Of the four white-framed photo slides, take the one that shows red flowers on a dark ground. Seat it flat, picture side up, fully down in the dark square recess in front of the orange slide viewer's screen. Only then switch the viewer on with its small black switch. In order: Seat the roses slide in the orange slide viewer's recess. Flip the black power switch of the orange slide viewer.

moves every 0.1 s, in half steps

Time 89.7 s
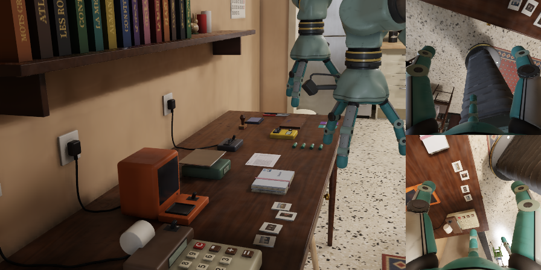C515 R565556517500600500542500409142t500418647i571541647m429541647e611482572 L571567441500600500459500591142t500582647i571459647m429459647e617495391

R503502503t500501500i499500500m501500500 L503502503
R501504504t500509500i492496500m508496500
R502506506t500512500i490494500m510494500
R502508506t500511500i491494500m509494500
R502506506t500507499i491495499m509495499
Rt500506500i491495500m509495500
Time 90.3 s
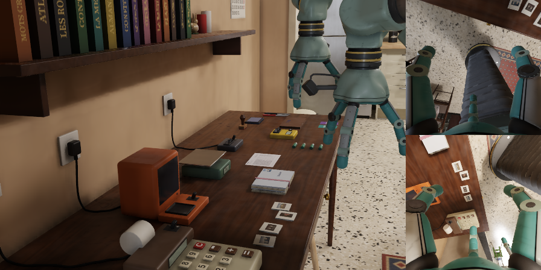C515 R565556517500600500541500409119t500432647i558534647m442534647e611482572 L571567441500600500459500591142t500582647i571459647m429459647e617495391

Rt500505500i491495500m509495500
Rt500506500i490494500m510494500
Rt500507500i490494500m510494500
Rt500508500i490494500m510494500
Rt500508500i496498500m504498500
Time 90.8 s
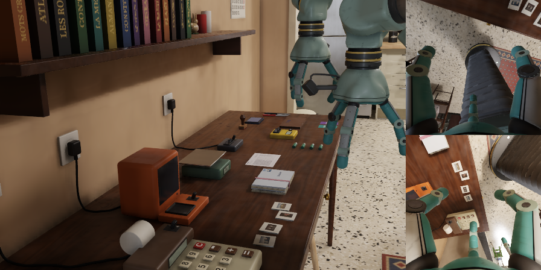C515 R565556517500600500542500409089t500442647i543525647m457525647e611482572 L571567441500600500459500591142t500582647i571459647m429459647e617495391

R504502507t500508500i496498500m504498500
R503502510t500508500i497498500m503498500
Rt500498500
Rt500509499i484491497m516491497
R502502506t500505500i499500500m501500500
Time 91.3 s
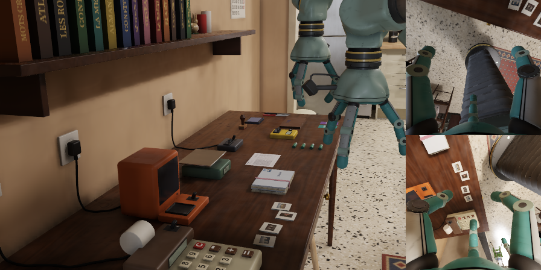C515 R565556517500600500542500409072t500450647i536521646m464521646e611482573 L571567441500600500459500591142t500582647i571459647m429459647e617495391

hold
Ri507504501m493504501
hold
R502502506
R502502512
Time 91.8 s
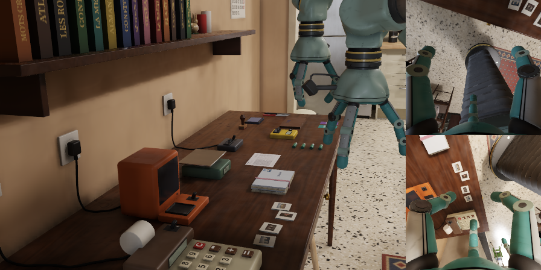C515 R565557517500600500542500409073t500455647i538523647m462522647e611482573 L571567441500600500459500591142t500582647i571459647m429459647e617495391

R500502521498498501500
R499504533
R499506545497498503500
R501508554497496503500
R500512562497494503500
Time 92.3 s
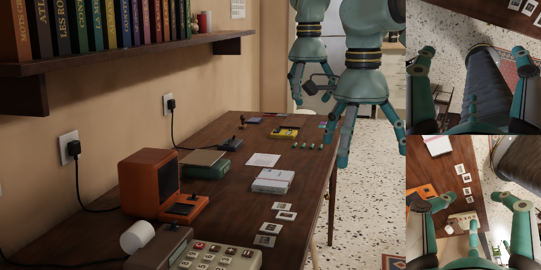C515 R565557524499600498543499410073t500455647i538523647m461523647e615485577 L571567441500600500459500591142t500582647i571459647m429459647e617495391

R503518568497492503500e513534534
R504526573495490504500e514544538
R507534573494486502500e513556544
R508542572494484502500e511560541
R510550565494480500500e505568540
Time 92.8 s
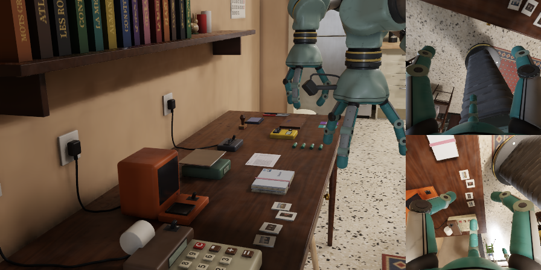C515 R566563537498600494551496414073t500455647i539523647m461523647e621496588 L571567441500600500459500591142t500582647i571459647m429459647e617495391

R509558558494476500500e497576537
R509566545494470500500e490584535
R507572533493466498500e478594529
R505576519493462498500e467600523
R501578504496458498500e456606516
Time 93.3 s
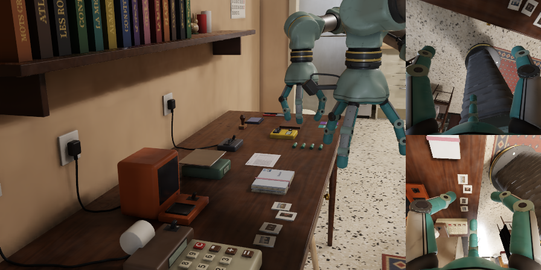C515 R567576544501599488569491428073t500455647i539523647m461523647e624513596 L571567441500600500459500591142t500582647i571459647m429459647e617495391

R497576490497454500500e445604507
R492572478497450500500e435604497
R490564469498448501500e427600488
R486558462500446503500e424590481
R482550457501446504500e417580473
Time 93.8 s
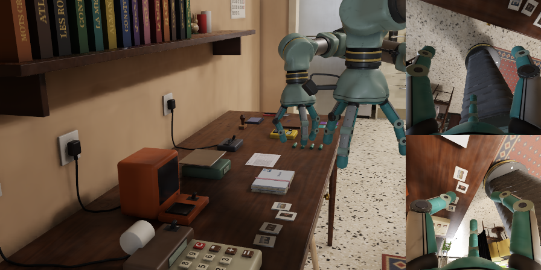C515 R564589539504599487590490457073t500455647i539523647m461523647e616531597 L571567441500600500459500591142t500582647i571459647m429459647e617495391

R481542456504446505500
R480534457505448506500
R480526457506450508500e421546456 Le498508491
R481520461508454509500e427536457
R480512464509458508500e427524457
